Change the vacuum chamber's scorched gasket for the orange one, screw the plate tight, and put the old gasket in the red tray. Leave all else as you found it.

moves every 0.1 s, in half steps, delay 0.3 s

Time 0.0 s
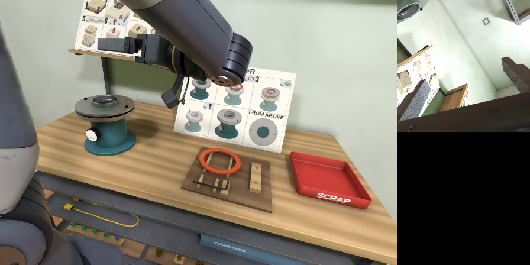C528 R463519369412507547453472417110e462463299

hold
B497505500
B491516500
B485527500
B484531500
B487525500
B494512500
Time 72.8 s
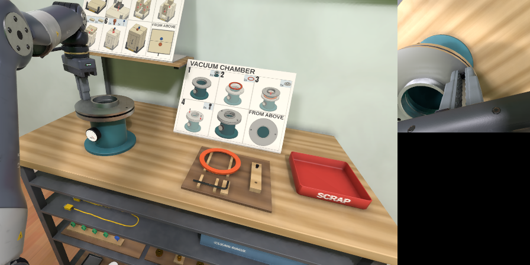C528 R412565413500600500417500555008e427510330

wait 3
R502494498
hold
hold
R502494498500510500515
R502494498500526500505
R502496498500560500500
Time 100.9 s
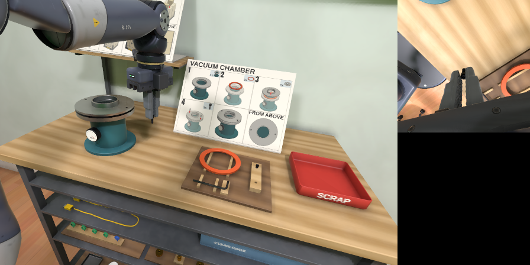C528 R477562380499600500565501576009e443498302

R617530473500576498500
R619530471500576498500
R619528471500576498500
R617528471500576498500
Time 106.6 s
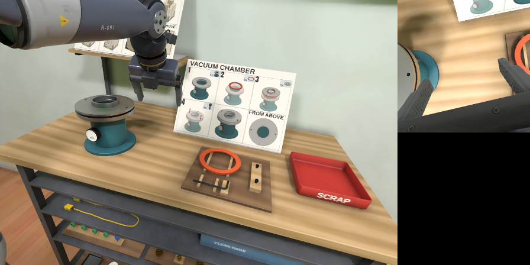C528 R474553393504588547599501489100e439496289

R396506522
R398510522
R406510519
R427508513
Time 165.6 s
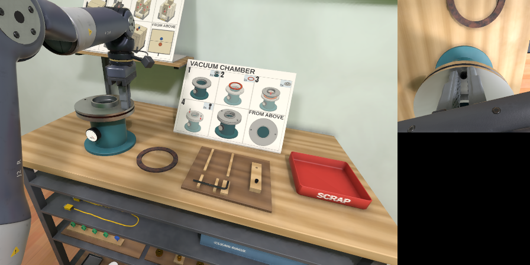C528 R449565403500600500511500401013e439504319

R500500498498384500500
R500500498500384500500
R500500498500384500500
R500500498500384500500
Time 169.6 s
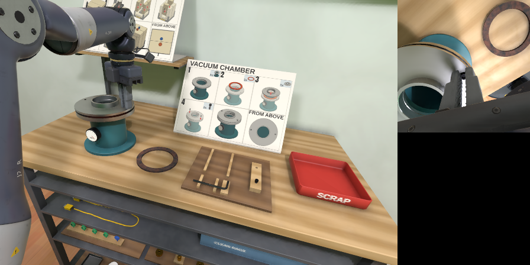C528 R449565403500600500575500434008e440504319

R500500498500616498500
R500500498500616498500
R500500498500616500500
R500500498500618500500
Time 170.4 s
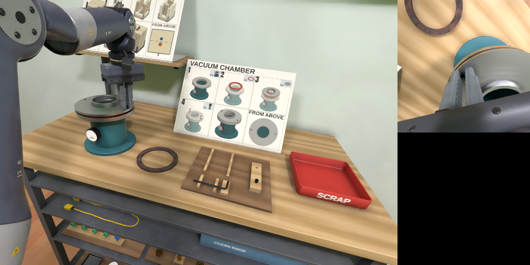C528 R449565403500600500421500439008e440504319

hold
R500500498500490500514
R500500498500474500505
R502500500500438500500
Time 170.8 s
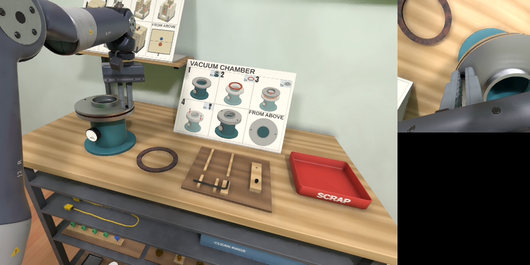C528 R449565403500600500410500456008e440504319

R502500500500402500500
R500500500500386500500
R500500500500382500500
R500500498500382502500
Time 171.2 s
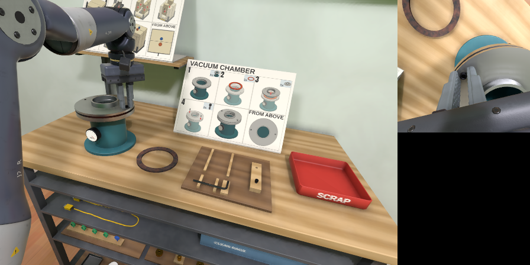C528 R449565403500600500430500428013e440504319

R500500498498384502500
R500500498498384500500
R500500498500384500500
R500500498500386500500
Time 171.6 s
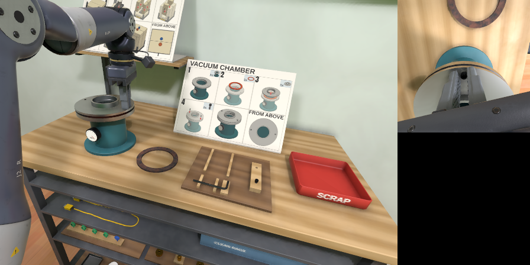C528 R449565403500600501512501401013e440503318

R500500498498384500500
R500500498498384500500
R502500498500384502500
R502500498500384502500
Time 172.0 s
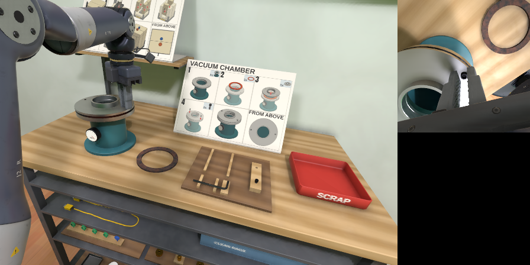C528 R449565403500600501584500446013e439503318

R502500498498384500500
R500500500500384500500
R500500500500384500500
R500500498500384500500
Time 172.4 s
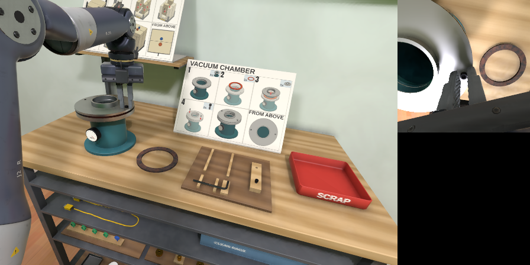C528 R449565403500600500595500532013e440503318

R500500500500384500500
R500500500500384500500
R500500498498382502500
R500500498498384502500
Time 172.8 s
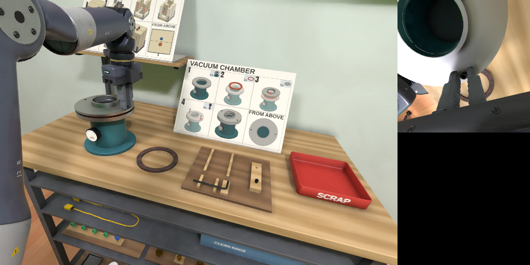C528 R449565403500600500536500593013e440504319

R500500498500384500500
R500500498500384500500
R500500498500392500500
R500500500500434502500
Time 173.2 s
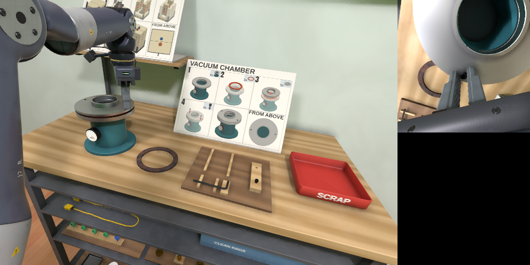C528 R449565403500600500449500586013e440504319

R500500498500478502500
R502500498500496500500
hold
R500500498500502500486
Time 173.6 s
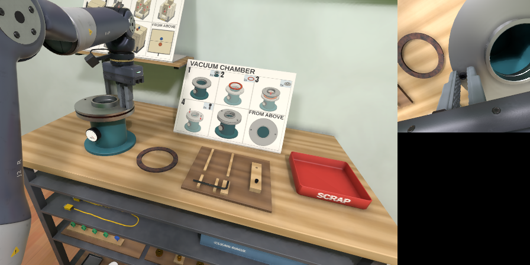C528 R449565403500600500409499540013e440504319

R500500498500510500500
R502500498500526500500
R500500498500562500500
R500500498500598500500
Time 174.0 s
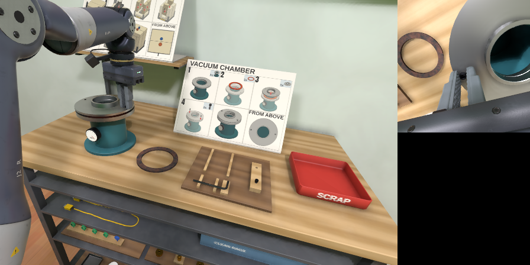C528 R449565403500600501409500541009e440504318

R500500498500614500500
R500500498500614500500
R500500498500616500500
R500500498500616500500
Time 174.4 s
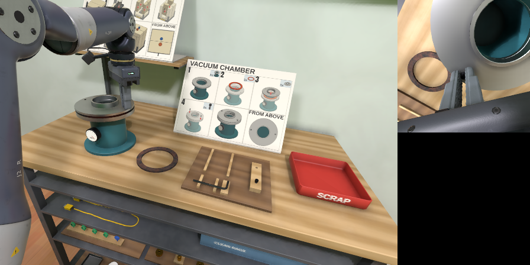C528 R449565403500600501444499583008e440503318

R500500498500616500500
R500500498500616498500
R500500498500618498500
R500500498500618500500
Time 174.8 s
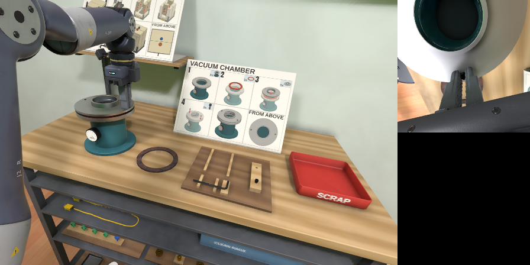C528 R449565403500600501528500596008e440503318

R500500498500614500500
R500500498500614500500
R500500498500618500500
R500500498502616500500
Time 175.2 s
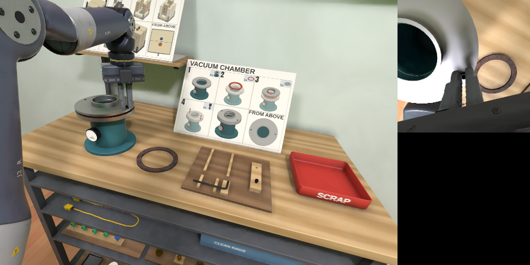C528 R449565403500600500592500538008e439504319

R500500498502616500500
R500500498500616500500
R500500498500618500500
R500500498500616500500
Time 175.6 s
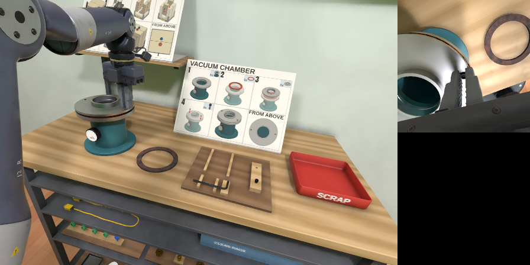C528 R449565403500600501588500453008e440504319

R500500498500616500500
R500500498500614500500
R500500500500616498500
R500500500500616498500
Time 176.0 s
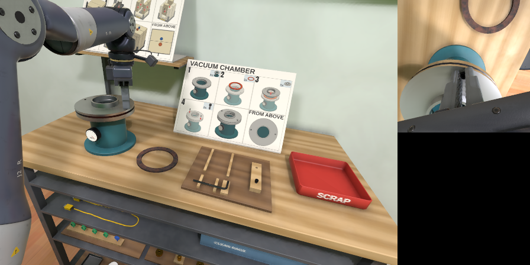C528 R449565403500600500518500402008e440504319

R500500498502616500500
R500500498502608500500
R500500498500568500500
R500500498498524500500
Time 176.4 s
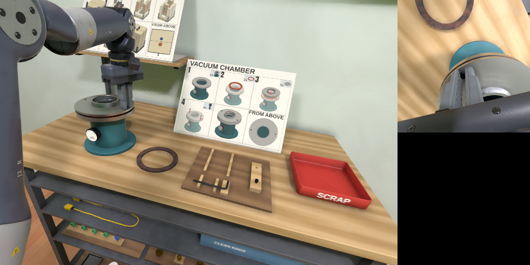C528 R449565403500600500436500423008e440504319

hold
R500500498500500500500
hold
R500498498500500500515
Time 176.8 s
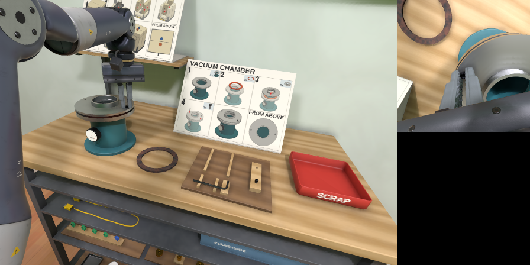C528 R449565403500600500410500455008e440504319

hold
R500496498
R502496498
R502494498
R504482497
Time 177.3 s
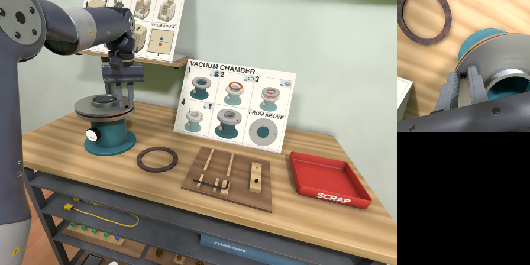C528 R449565403500600500410500456021e440504319

R507468495500498500500
R524466486500490500500
R545472477500480500500
R575486462500466500500
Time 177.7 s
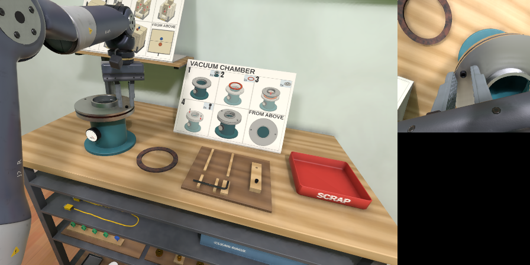C528 R449563403500600500410500456023e440504319

R600498452500454500500
R609510448500450500500
R610518450500448500500
R612528452500448500500
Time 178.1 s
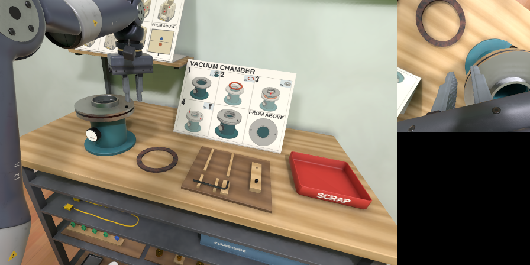C528 R459558398500600500418500442023e442502315

R612534454500448500500
R611536456500446500500
R611538456498446500500
R613540456500448500500
